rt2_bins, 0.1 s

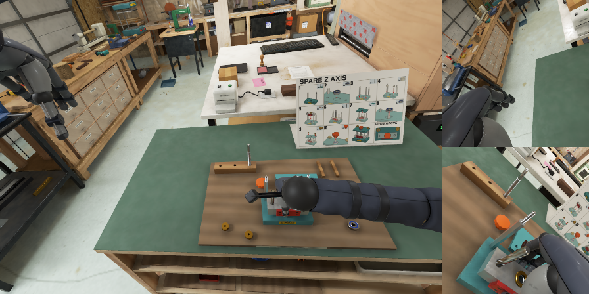R 464 -170 81, -3 -4 -100, 87 -50 -1, 40, tips 15 17 124, 21 73 125, 4 73 126, -13 73 122, -28 69 110. L 584 221 497, 0 0 -100, -100 0 0, 96, tips 15 12 123, 21 -106 124, 4 -106 125, -13 -107 122, -28 -104 102. Base. Camera 188 97 646, 72 -26 -64, -44 -89 -13

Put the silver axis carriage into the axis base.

0 128 128 128 128 128 128 186 128 118 130 128 134 130 128 131 129 128 130 129 128 128 128 128 128 128 128 128 128 0 128 128 128 128 128 128 128 128 128 128 128 128 128 128 128 128 128 128
